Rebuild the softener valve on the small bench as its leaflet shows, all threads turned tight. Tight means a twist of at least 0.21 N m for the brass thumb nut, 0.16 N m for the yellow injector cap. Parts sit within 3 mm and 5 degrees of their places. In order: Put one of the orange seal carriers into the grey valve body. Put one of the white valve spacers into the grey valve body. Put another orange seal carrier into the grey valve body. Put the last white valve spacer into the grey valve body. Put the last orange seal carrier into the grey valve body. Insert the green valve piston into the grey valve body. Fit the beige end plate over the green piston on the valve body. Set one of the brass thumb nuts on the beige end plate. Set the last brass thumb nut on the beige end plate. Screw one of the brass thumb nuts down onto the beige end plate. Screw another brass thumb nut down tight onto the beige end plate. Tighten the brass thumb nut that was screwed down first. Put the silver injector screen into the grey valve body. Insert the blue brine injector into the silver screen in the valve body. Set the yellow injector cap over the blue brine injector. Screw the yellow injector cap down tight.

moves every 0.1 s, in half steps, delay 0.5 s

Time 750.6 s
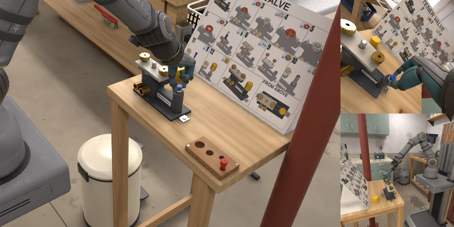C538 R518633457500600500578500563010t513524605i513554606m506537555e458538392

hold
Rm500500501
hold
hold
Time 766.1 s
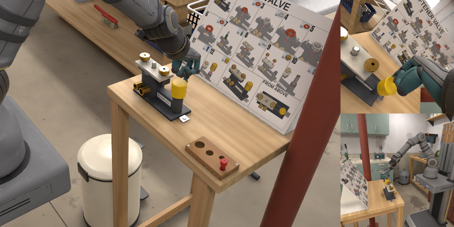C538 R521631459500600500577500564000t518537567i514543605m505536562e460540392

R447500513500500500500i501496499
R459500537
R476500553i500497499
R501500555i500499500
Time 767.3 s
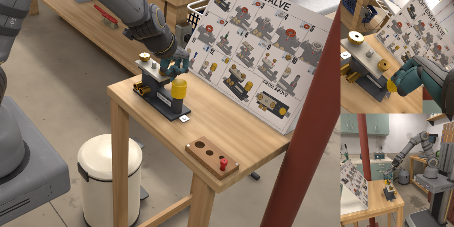C538 R515631461500600500577500564000t518537568i515536603m505536562e455537395

R494500452
R476500453
R460500462
R448500485
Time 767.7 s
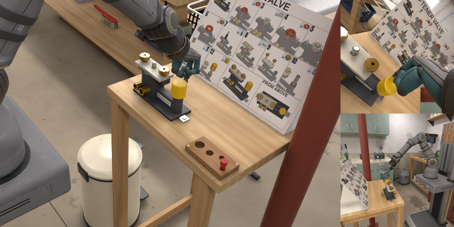C538 R522631458500600500577500563000t518537567i514544606m505536562e460539392

R448500511i499500500
R461500536i500501500e480492526
R477502549e497502527
R500500552
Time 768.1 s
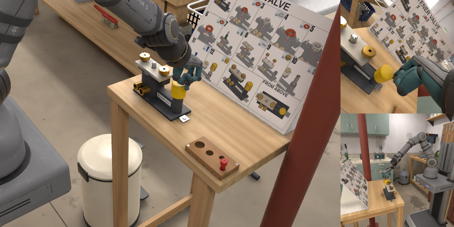C538 R520631451500600500578500563000t518537567i514540605m505536562e456537388

R518500546
R534500532i500502501
R545500517i499503501
R546500498
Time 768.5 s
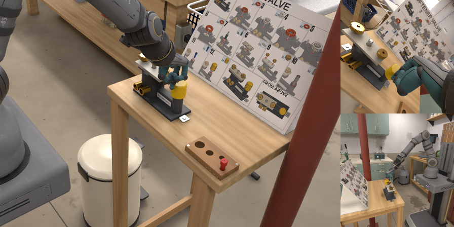C538 R512631454500600500577500563000t518537567i515538604m505536562e452535391

R544500482i499504501
R536500465i499504501
R525502456i499505501
R509502452
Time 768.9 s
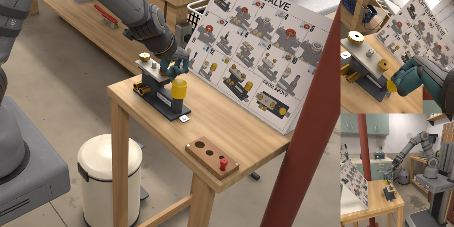C538 R515631462500600500577500564000t518537568i515536603m505536562e457538395

R494502452
R475500455i499500500
R464500461i500499500
R468500474i500497499
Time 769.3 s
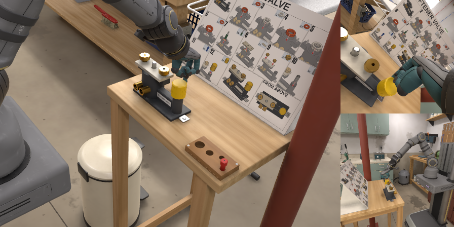C538 R522631458500600500577500563000t518537567i514543605m505536562e460540392

hold
hold
Ri500498499
hold
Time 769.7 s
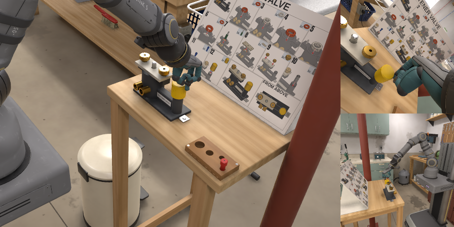C538 R520632451500600500578500563000t518537567i514546606m505536562e457537388

Ri500498500
Ri500498500
hold
Ri500501500
Ri500501500
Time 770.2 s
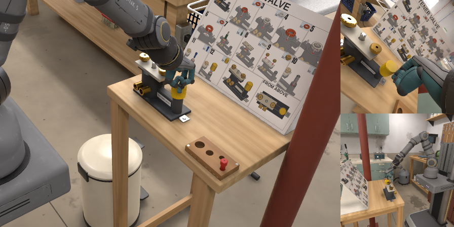C538 R517632449500600500577500563000t518537567i514540604m505536562e454536388

hold
hold
R482498512i500501500
R466498525
R463498541i500501500
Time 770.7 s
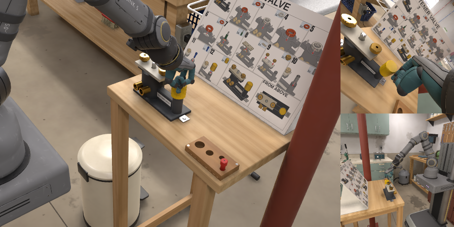C538 R517632449500600500577500563000t518537567i515538604m505536562e455536388

R479498550i500501500
R501498550
R519500547i500501500
R534500532
R542500518i499503501
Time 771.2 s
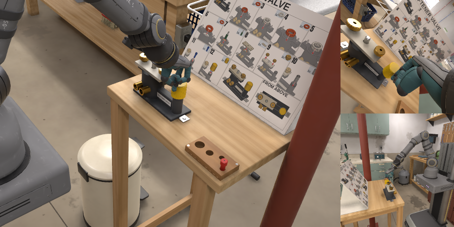C538 R513632453500600500577500563000t518537567i515538604m505536562e452535391

R546498498
R544500482i499504502
R538500466i499504501
R525500456i499503501
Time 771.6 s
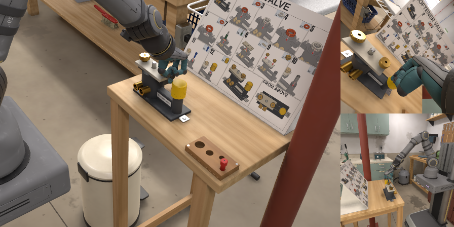C538 R514632461500600500577500563000t518536568i515535603m505536562e455537395

R508500454i499501500
R493500454i500498500
R476500458i500498499
R463500465i500497499
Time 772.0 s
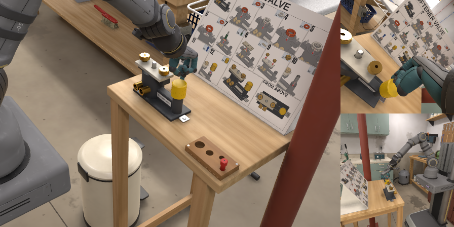C538 R520631461500600500577500563000t518537568i514542605m505536562e459539394

R452500486i500497499
R447500513i500496499
R459500537i500497499
R476500553i500497499
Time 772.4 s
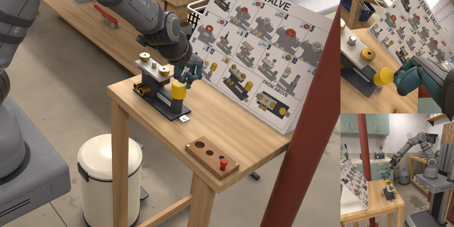C538 R522631453500600500577500563000t518537567i514545606m505536562e459539390

R501500555i500497499
R519500549e531516519
R534500534i500501500
R543500516i499503501
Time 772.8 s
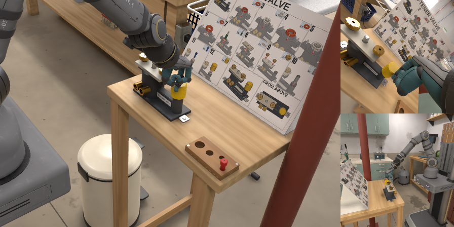C538 R513631452500600500577500563000t518537567i514540604m505536562e451535391

R546500500i499505502
R544498482i498508503
R538500466i499506502
R525500456i499502501
